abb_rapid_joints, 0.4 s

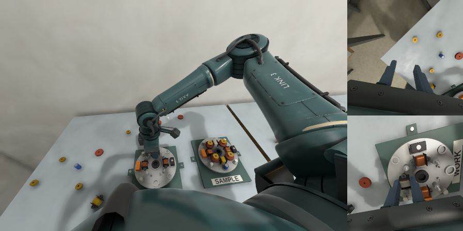R joints 105 19 -118 113 -85 64 12, 365 -46 866, -1 0 -100, -97 22 1, 23. L joints 104 84 -96 108 -86 97 -134, 381 429 980, 0 0 -100, 36 -93 0, 40. Torso joints 366. Base. Camera 107 -29 1299, 69 -26 -68, -35 -94 0
T_ROB_R: MoveAbsJ [104.6,19.2,-118.2,112.6,-85.0,63.5,11.7], vmax, fine, tool0;
T_ROB_R: g_MoveTo 23.1;
T_ROB_L: MoveAbsJ [103.9,83.7,-96.2,108.3,-86.2,97.0,-134.3], vmax, fine, tool0;
T_ROB_L: g_MoveTo 40.3;
Set_torso [365.6];
Set_base [0.0,0.0,0.0];

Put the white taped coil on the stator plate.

T_ROB_R: MoveAbsJ [104.1,19.1,-118.6,112.4,-85.6,63.2,11.8], vmax, fine, tool0;
T_ROB_R: g_MoveTo 17.0;
Set_base [-0.1,0.1,0.0];
